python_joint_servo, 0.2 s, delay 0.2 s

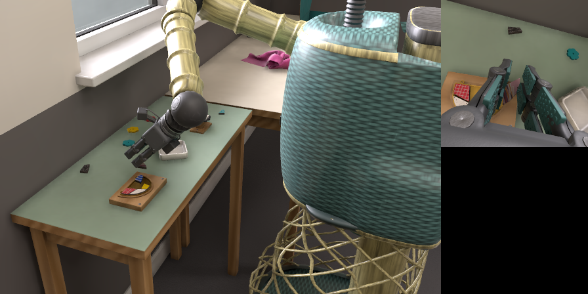R joints 109 -4 76 120 64 95 131, 534 238 86, 70 -6 -71, -9 -100 0, 20. Torso joints 522. Camera -25 1136 680, 30 -82 -48, -94 -35 2
arm.servo_j([1.907, -0.064, 1.319, 2.097, 1.125, 1.662, 2.280])
arm.gripper.move(0.020)
torso.move(0.522)

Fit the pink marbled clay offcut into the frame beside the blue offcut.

arm.servo_j([1.932, -0.194, 1.302, 1.991, 1.306, 1.748, 2.515])
arm.gripper.move(0.014)
torso.move(0.523)
